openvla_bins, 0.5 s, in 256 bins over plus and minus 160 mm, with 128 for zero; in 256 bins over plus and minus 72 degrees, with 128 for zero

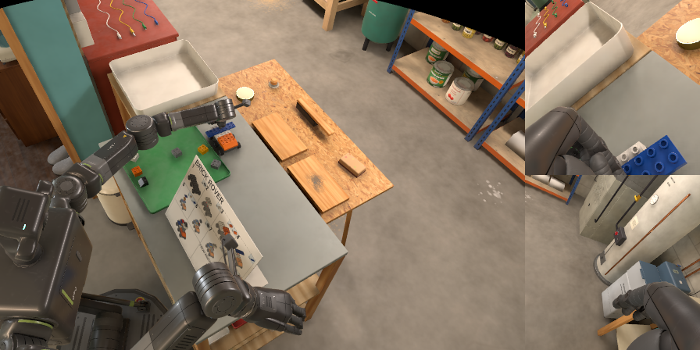R 15 296 841, -6 58 81, 100 1 7, 96, tips 15 -12 123, 21 106 124, 4 106 125, -13 107 122, -28 104 102. L -185 -205 1653, -4 58 81, 50 71 -49, 0, tips 21 -44 80, 19 -37 119, 6 -44 75, -10 -40 66, -22 -39 60. Base. Camera 1298, 6 -58 -81

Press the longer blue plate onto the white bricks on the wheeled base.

129 127 129 128 128 128 255 128 128 128 128 128 128 128 128 128 128 128 128 128 128 128 130 116 114 128 128 128 0 128 128 128 129 129 129 128 128 128 128 128 128 128 128 128 128 128 128
